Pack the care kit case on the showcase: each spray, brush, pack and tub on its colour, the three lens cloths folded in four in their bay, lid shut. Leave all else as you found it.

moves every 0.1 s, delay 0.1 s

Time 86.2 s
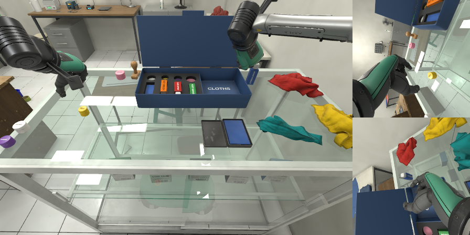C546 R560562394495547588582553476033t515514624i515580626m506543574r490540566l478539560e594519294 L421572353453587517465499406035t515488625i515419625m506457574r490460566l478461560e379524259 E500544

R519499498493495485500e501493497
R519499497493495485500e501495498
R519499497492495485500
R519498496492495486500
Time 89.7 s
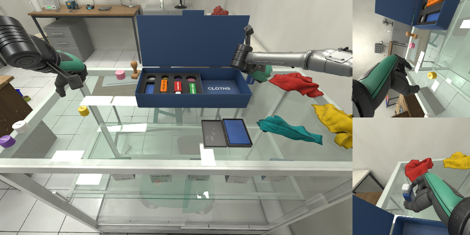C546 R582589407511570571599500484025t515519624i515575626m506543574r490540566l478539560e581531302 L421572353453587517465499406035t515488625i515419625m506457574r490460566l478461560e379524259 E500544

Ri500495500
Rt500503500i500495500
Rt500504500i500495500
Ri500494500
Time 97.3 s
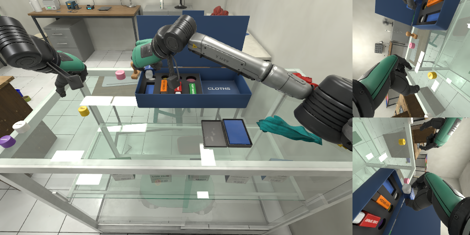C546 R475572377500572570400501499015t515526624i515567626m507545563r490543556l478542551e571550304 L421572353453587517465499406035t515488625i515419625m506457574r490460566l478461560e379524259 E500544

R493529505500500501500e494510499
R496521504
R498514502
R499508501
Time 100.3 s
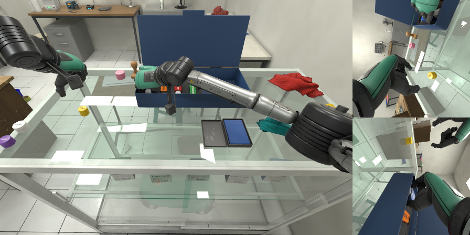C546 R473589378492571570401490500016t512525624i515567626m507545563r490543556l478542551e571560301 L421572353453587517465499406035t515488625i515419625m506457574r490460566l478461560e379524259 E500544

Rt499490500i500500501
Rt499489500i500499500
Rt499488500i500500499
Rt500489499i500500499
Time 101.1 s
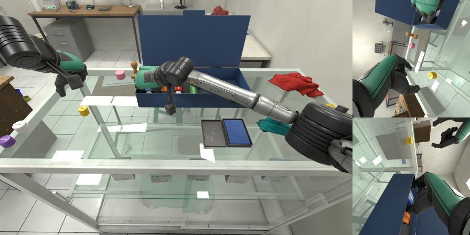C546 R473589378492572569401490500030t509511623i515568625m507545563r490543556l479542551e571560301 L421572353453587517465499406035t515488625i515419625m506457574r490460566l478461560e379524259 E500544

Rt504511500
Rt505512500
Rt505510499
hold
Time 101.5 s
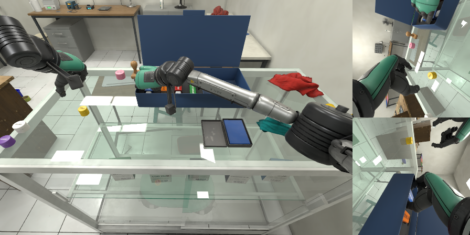C546 R473589378492572569401490500019t511523624i515568625m507545563r490543556l479542551e571560301 L421572353453587517465499406035t515488625i515419625m506457574r490460566l478461560e379524259 E500544

Rt504502500
Rt503497500
R500498499t502491500
R500495499t502489500
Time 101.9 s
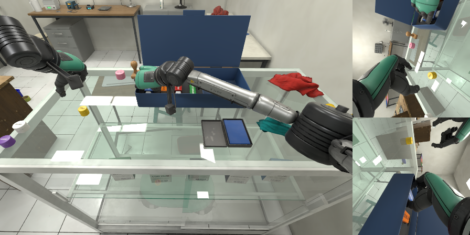C546 R473589378492572569401490499020t512521623i515568625m507545563r490543556l479542551e571560300 L421572353453587517465499406035t515488625i515419625m506457574r490460566l478461560e379524259 E500544

R500490499t502487500
R500486498t499496500
R500484497t498503500
R500483497t498506500e502491503
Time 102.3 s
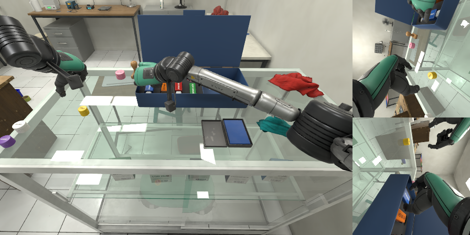C546 R473583377492572569401490500028t512513624i515568625m507545563r490543556l479542551e572558301 L421572353453587517465499406035t515488625i515419625m506457574r490460566l478461560e379524259 E500544

R499484497t499505500e502490503
R499485497
R500488498
R500491499
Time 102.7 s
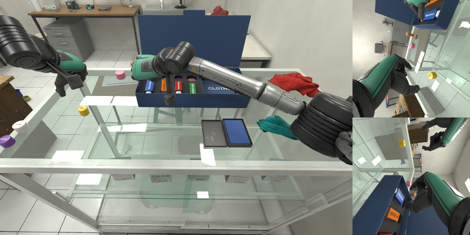C546 R473578376492572569401490500024t512517624i515568625m507545563r490543556l479542551e573555302 L421572353453587517465499406035t515488625i515419625m506457574r490460566l478461560e379524259 E500544

hold
R500498500
R500499500
hold
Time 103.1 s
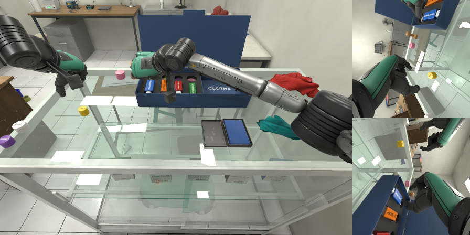C546 R473577376492572569401490500024t512517624i515568625m507545563r490543556l479542551e572555302 L421572353453587517465499406035t515488625i515419625m506457574r490460566l478461560e379524259 E500544

Rt503502501i500507500m500498512r500497510l500497508 Lt500497500i500502500
R502496498t503497501i500512500l501497508 Lt500495500i500503500
R504490495 L500500500t500491499i500507499m500500498r500500498l501500498
R507483492l500500502 Lt500499500i500501500m501500500r499500500l501500500
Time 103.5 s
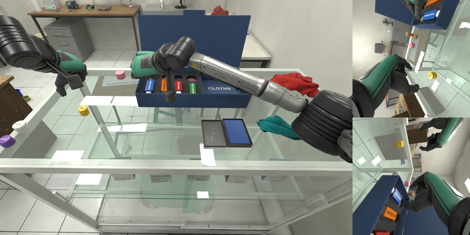C546 R474574374492572569401490499031t514515625i515579625m507543574r490540566l479539559e574554302 L421572353453587517465499406026t515482624i515423625m506457573r490460565l479461559e379524259 E500544

R510479491l500500501 L500501500m500500501r500500501
R514478492502498497500 Li500498500m500500501l500500501
R518480495505496493500 L500502500
R519486500508495490500 L500502500
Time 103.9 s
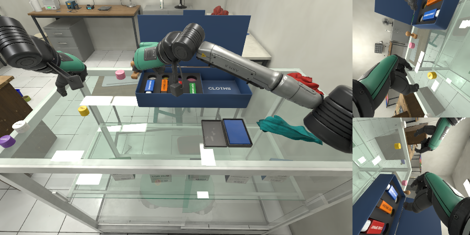C546 R479566372493569572400494496032t515514625i515580625m507543574r490540566l479539559e579550301 L420573354453587517465499406030t515484625i515422625m506457574r490460566l479461560e379524259 E500544

R519494504509494488500 L499503500
R518498507510493487500 L499502500501499500500
R518498507511493486500e511488498 L499502501
R519497506511493486500 L500502501500500500500
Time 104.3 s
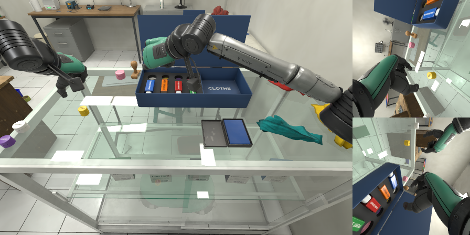C546 R487564375498558581402514488032t515514625i515580625m507543574r490540566l479539559e584546300 L420574354453587517466500406030t515484625i515422625m506457574r490460566l479461560e379524259 E500544

R519497505510493486500 L500503500
R518498505509493486500 L500502500
R518497505509492486500 L500502500
R518496505509492486500 L499502500
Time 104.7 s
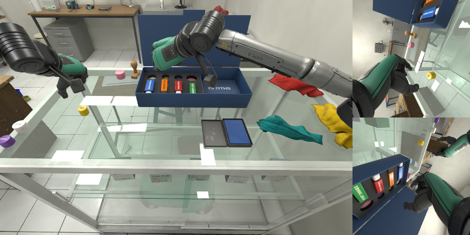C546 R495562377499546589409536481032t515514625i515580625m507543574r490540566l479539559e588543299 L420575354453587517466500406030t515484625i515422625m506457574r490460566l479461560e379524259 E500544

R517497504509492486500 L499503500
R517496504509492486500 L499503500
R517495504509492486500 L500502500
R518496504509492486500 L500502501
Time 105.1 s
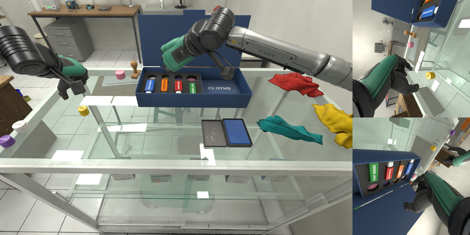C546 R503560380496532595422559477032t515514625i515580625m507543574r490540566l479539559e592540297 L420576354453587517466500406030t515484625i515422625m506457574r490460566l479461560e379525259 E500544

R517496503508492486500 L500502501
R517496503508492485500 L499502500
R516496503507492485500e507489496 L499502500
R516496502507492486500 L499503500
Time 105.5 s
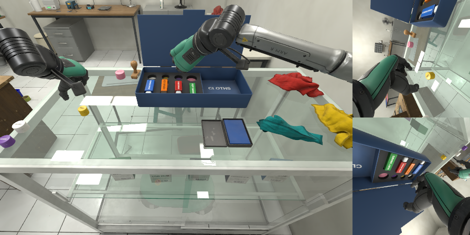C546 R509559381491523597438575477032t515514625i515580625m507543574r490540566l479539559e596537295 L419577354453587517466500406030t515484625i515422625m506457574r490460566l479461560e379525259 E500544

R516495501507491486500 L500503500
R516496501507491485500 L500503500
R516496502507491485500 L500502500
R516496501506492485500 L499502500
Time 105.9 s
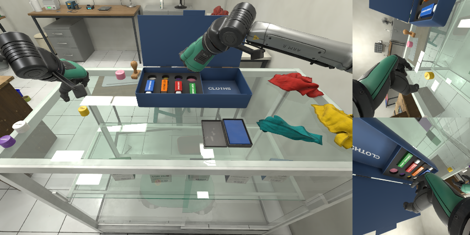C546 R516557382481514597461590479032t515514625i515580625m507543574r490540566l479539559e599534293 L419579354453587517466500406030t515484625i515422625m506457574r490460566l479461560e379525259 E500544

R515496500506491485500 L499502500
R515496500506491485500 L499502501
R515496500505491485500 L500502501
R515496499505491485500 L500502500
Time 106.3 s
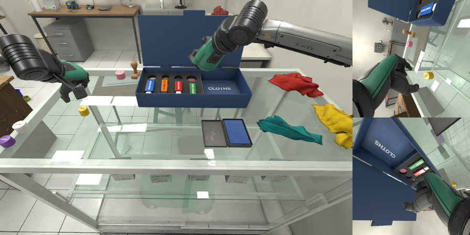C546 R522555382472511595481597483032t515514625i515580625m507543574r490540566l479539559e603532290 L419580355453587517466500406030t515484625i515422625m506457574r490460566l479461560e379526259 E500544

R514497499505491485500 L499503500
R514497499505491485500 L499503500
R514497498504490485500 L499502500
R514497497504490485500e508492492 L500502500
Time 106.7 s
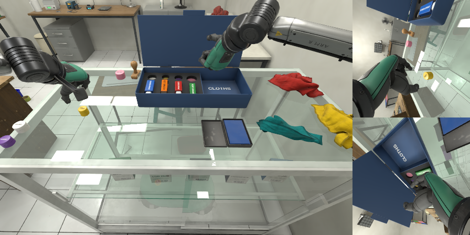C546 R527554381461512592505599489032t515514625i515580625m507543574r490540566l479539559e606530287 L419581355453587517466500406030t515484625i515422625m506457574r490460566l479461560e379526259 E500544

R514497497504491485500 L500502500
R514497497503491485500 L500503501
R514498497503490485500 L499503501
R514499496503490485500 L499502500
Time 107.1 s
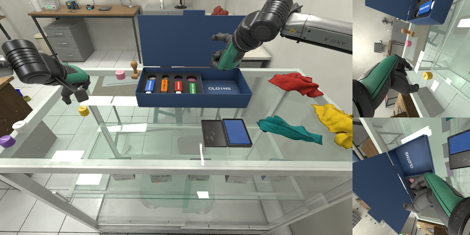C546 R533553380452516586528596498032t515514625i515580625m507543574r490540566l479539559e609528284 L419582355453587517466500406030t515484625i515422625m506457574r490460566l479461560e379526260 E500544

R514499496503490484500 L499502500
R513498495502490484500 L500502500
R513499495502490485500 L500502500e501497501
R513500495502490485500 L500502501501499500500
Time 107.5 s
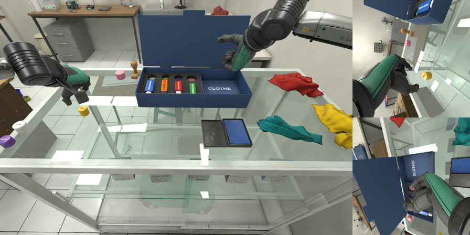C546 R538553378444525579549587507032t515514625i515580625m507543574r490540566l479539559e612526281 L418583355453587517466500406030t515484625i515422625m506457574r490460566l479461560e379526260 E500544

R514499495501489485500 L499502501
R514499494501489485500 L499502500
R514500493501490485500 L499502500
R513501493501490485500 L500503500
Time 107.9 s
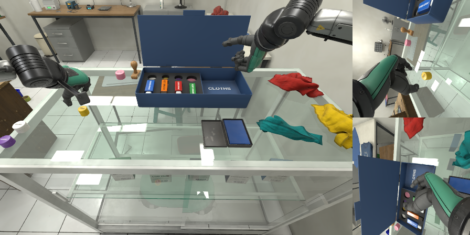C546 R544554375439536571565574518032t515514625i515580625m507543574r490540566l479539559e615526277 L418584355453587517467500406030t515484625i515422625m506457574r490460566l479461560e379526260 E500544

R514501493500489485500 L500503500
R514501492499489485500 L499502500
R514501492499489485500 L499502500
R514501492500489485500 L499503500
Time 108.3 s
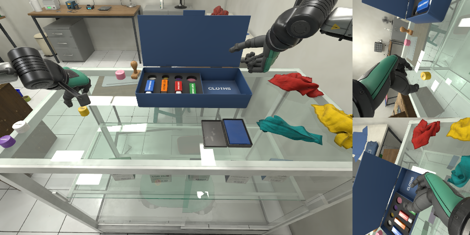C546 R550555371438550561576558529032t515514625i515580625m507543574r490540566l479539559e618525273 L418585356453587517467500406030t515484625i515422625m506457574r490460566l479461560e379526260 E500544

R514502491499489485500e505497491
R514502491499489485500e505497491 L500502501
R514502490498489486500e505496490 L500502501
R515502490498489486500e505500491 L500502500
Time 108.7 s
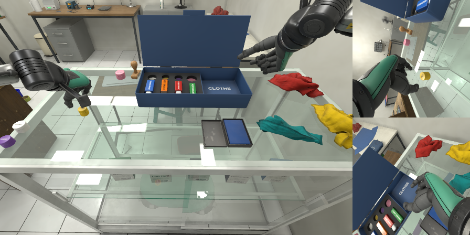C546 R556556367442564550581541541032t515514625i515580625m507543574r490540566l479539559e620524269 L418586356453587517467500406030t515484625i515422625m506457574r490460566l479461560e379526260 E500544

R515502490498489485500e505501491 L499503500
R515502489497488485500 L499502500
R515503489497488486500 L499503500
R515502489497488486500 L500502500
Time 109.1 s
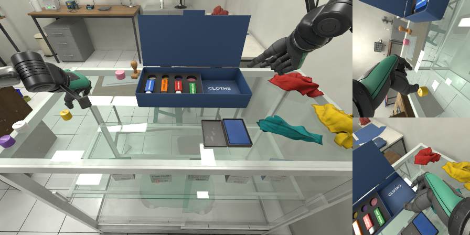C546 R563558363449577538580526554032t515514625i515580625m507543574r490540566l479539559e622524265 L417588356453587517467500406030t515484625i515422625m506457574r490460566l479461560e379527260 E500544

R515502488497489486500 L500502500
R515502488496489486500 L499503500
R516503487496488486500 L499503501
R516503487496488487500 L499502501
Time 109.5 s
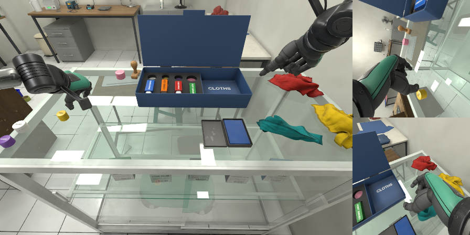C546 R571560356463589525572511568032t515514625i515580625m507543574r490540566l479539559e624525261 L417589356453587517467500406030t515484625i515422625m506457574r490460566l479461560e379527261 E500544

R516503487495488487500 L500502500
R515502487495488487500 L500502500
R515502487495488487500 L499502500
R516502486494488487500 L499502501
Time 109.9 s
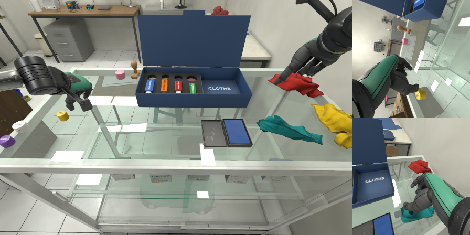C546 R577561351475596515562504578032t515514625i515580625m507543574r490540566l479539559e626527257 L417590356453587517467500406030t515484625i515422625m506457574r490460566l479461560e379527261 E500544

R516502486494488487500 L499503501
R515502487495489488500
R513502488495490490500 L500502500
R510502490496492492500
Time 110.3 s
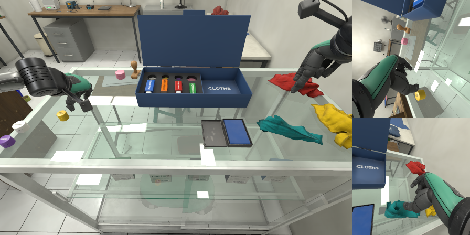C546 R584562345491600504549501587032t515514625i515580625m507543574r490540566l479539559e627528253 L417591357453587517467500406030t515484625i515422625m506457574r490460566l479461560e379528261 E500544

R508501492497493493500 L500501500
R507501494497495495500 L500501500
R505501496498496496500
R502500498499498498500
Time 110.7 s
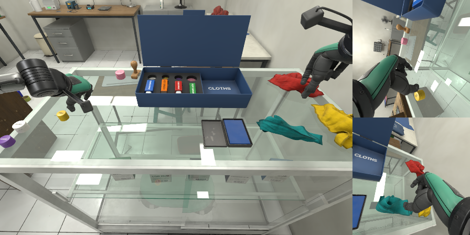C546 R588563343499600500542500591032t515514625i515580625m507543574r490540566l479539559e628529251 L417591357453587517467500406030t515484625i515422625m506457574r490460566l479461560e379528261 E500544

hold
hold
L496498498500499500500
L491496497500497500500
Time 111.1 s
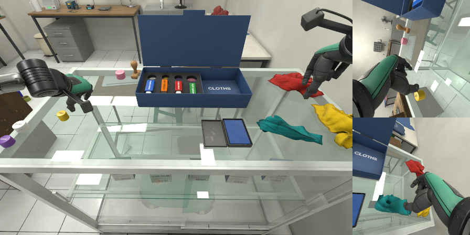C546 R588563342500600500542500591032t515514625i515580625m507543574r490540566l479539559e628529251 L416591356453587516468500405030t515484625i515422625m506457574r490460566l479461560e379528261 E500544

L486494495500496500500
L483493493500495500500
L481496492500496500500
L480501492500497500500
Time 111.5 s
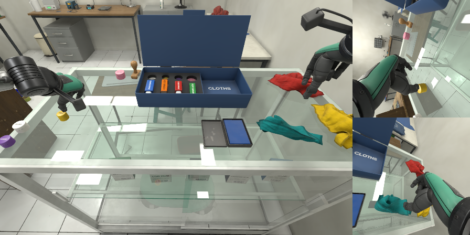C546 R588563342500600500542500591032t515514625i515580625m507543574r490540566l479539559e628529251 L408589353452587514473500404030t515484625i515422625m506457574r490460566l479461560e377529256 E500544

L480506493500498500500
L482509494
L486508495
L490506496
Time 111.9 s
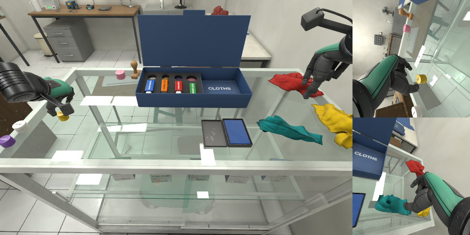C546 R588563342500600500542500591032t515514625i515580625m507543574r490540566l479539559e628529251 L402592351452587513475500403030t515484625i515422625m506457574r490460566l479461560e375532250 E500544

L495504497
hold
L500500500
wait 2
L500502500
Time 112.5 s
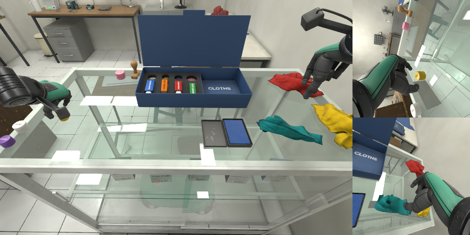C546 R588563342500600500542500591032t515514625i515580625m507543574r490540566l479539559e628529251 L400593350452587513475500403030t515484625i515422625m506457574r490460566l479461560e375532249 E500544

L500505500
L500509500
L500510500
L500510500
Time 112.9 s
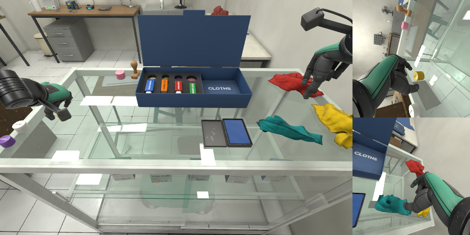C546 R588563342500600500542500591032t515514625i515580625m507543574r490540566l479539559e628529251 L401596350452587513475500403030t515484625i515422625m506457574r490460566l479461560e375533250 E500544

L500507500
L500503500
hold
L500500500
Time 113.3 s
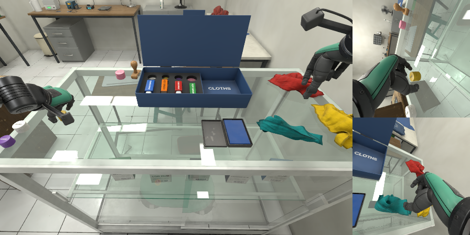C546 R588563342500600500542500591032t515514625i515580625m507543574r490540566l479539559e628529251 L401598350452586513475500403030t515484625i515422625m506457574r490460566l479461560e375533250 E500544

L500500500499500500500
hold
L500499500500500500500
Lt500496500i500502501
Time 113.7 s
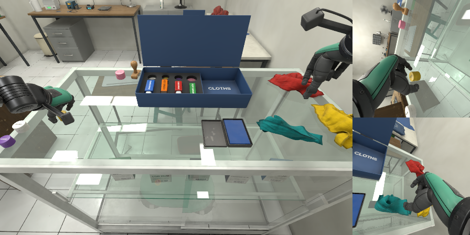C546 R588563342500600500542500591032t515514625i515580625m507543574r490540566l479539559e628529251 L400598350452587512475500403030t515484625i515422625m506457574r490460566l479461560e375533251 E500544

Lt500494500i500504501
Li500505500
Lt500495500i500506500
Lt500495500i500506500
Li500505500
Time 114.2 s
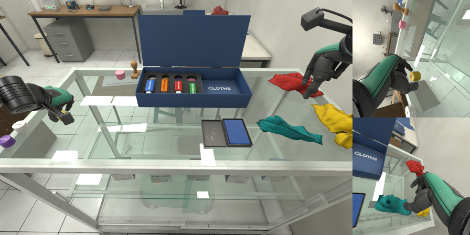C546 R588563342500600500542500591032t515514625i515580625m507543574r490540566l479539559e628529251 L401598350452587512475500403021t515478625i515428626m506457574r490460566l479461560e375533250 E500544

Lt500495500i500506500
Lt500495500i500506500
Lt500495500i500506500
Lt500496499i500505499r500500499
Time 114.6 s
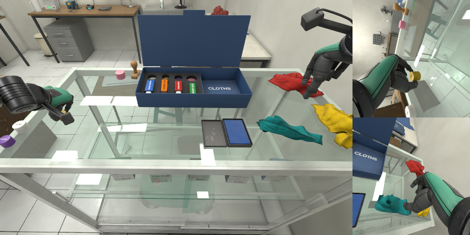C546 R588563342500600500542500591032t515514625i515580625m507543574r490540566l479539559e628529251 L400598350452587512475500403014t515474625i515432626m506457574r490460566l479461560e375533250 E500544

Lt501492497i501509497m500500497r500500497l500500498
Lt501488496i502512496l501500497
Lm500500497r500500497
Lt501487497m500500497r500500497l501499497
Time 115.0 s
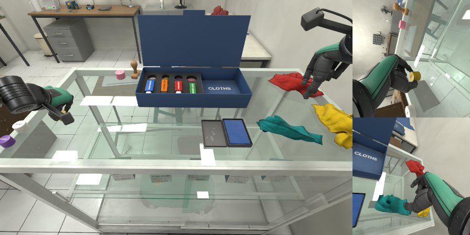C546 R588563342500600500542500591032t515514625i515580625m507543574r490540566l479539559e628529251 L400598350452587512475500403013t515473624i516434625m506456572r490460564l479461557e375533250 E500544

Li501512497m500500497r500500497
Lm500500497r500500497l500500498
Lm500500497r500500497l500500498
L500499500
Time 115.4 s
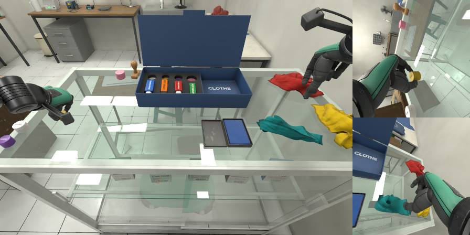C546 R588563342500600500542500591032t515514625i515580625m507543574r490540566l479539559e628529251 L400598350452587512475500403013t515473624i515434625m506456568r490460560l479460555e375533250 E500544

L500494500m500500497r500499497l500499498
L500488500
L500480500m500500497l500499498
L500474499m500499498r499499499
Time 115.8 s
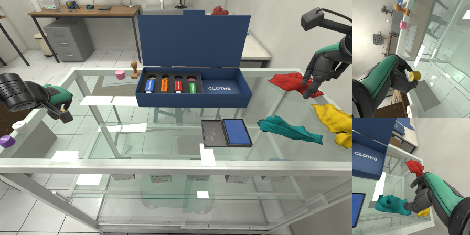C546 R588563342500600500542500591032t515514625i515580625m507543574r490540566l479539559e628529251 L401595350452587512475500403013t515473624i515434625m507456565r491459557l479459552e375532249 E500544

L501467500
L504462502500501500500
L514461507500504500500r500498499l500499499
L526465513500507500500
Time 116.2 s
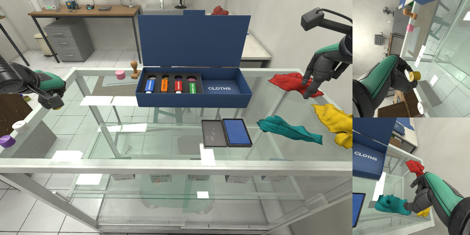C546 R588563342500600500542500591032t515514625i515580625m507543574r490540566l479539559e628529251 L402581351452587513474500404013t515473624i515434625m507455563r490459556l478459551e375530249 E500544

L536477519500509501500
L542489523500510501500e513483532
L544497525499511500500e516483534
L545498524500512500500e518486533
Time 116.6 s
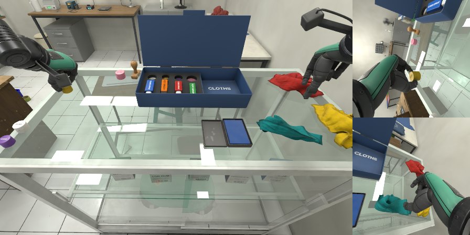C546 R588563342500600500542500591032t515514625i515580625m507543574r490540566l479539559e628529251 L417573360453586519461499408013t515473624i515434625m507455563r490457556l478458550e380524262 E500544

L545498523500512500500
L544498523500512499500
L544497524500512499500
L544498524501512500500
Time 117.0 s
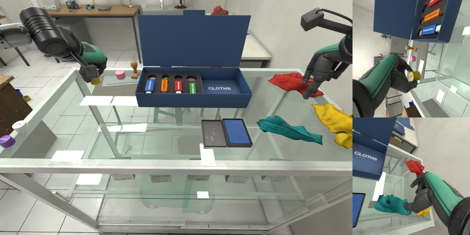C546 R588563342500600500542500591032t515514625i515580625m507543574r490540566l479539559e628529251 L436572370458587526446499416013t515473624i515434625m507455563r490457556l478458550e389520276 E500544

L545497524501511500500t500488497e527492528
L545497524501511499500
L545497524501512499500
L544499524500512500500
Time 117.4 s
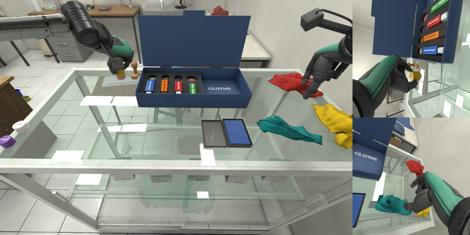C546 R588563342500600500542500591032t515514625i515580625m507543574r490540566l479539559e628529251 L455571381463587533432499426013t515473624i515434625m507455563r490457556l478458550e401518288 E500544

L544497524500512500500
L544497524501512500500e535501521
L544498524501512500500
L542500524501511500500
